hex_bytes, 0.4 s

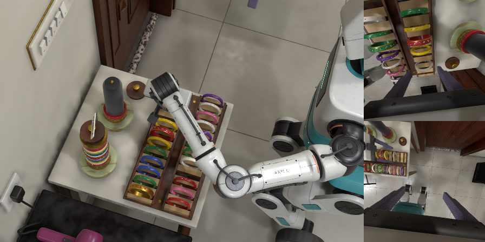R 284 1134 1013, 0 100 0, 34 0 94, 128. L 55 1433 803, 11 93 35, -95 0 30, 87. Base. Camera 1531, 5 89 46, 100 -6 0

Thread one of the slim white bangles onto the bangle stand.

80080080080080080000085E7FF8EE800800800521800800800
